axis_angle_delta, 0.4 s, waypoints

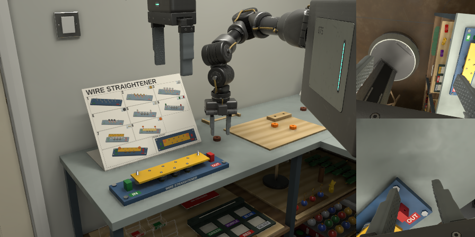R 339 -413 96, 0 0 -100, -99 -13 0, 45. L 457 107 442, 0 -1 -100, 50 -87 0, 110. Base. Camera 396 734 554, 8 -94 -33, -100 -7 -3

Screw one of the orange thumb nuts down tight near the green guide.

right position: -7.2 -7.7 0.0; rotation: 0.00 0.00 1.00 26.7
left position: 0.0 0.0 0.0; rotation: 0.77 0.16 -0.62 0.3
base: 0.0 0.0 0.0
